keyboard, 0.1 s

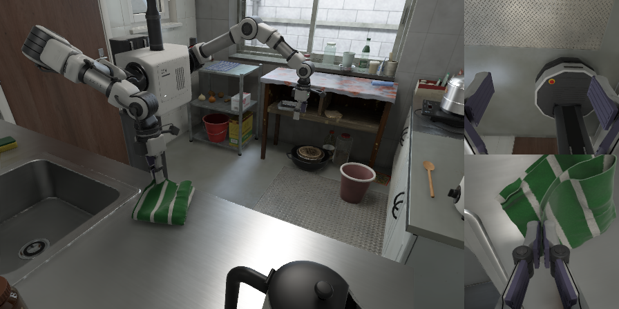R -217 495 716, 10 99 -12, 81 -15 -56, 2. L 327 535 1302, 0 100 0, -48 0 -88, 96. Camera 582, 0 50 87, 100 -1 0

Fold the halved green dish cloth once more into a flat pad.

R> a2 f13 w3 e4 l1 x2
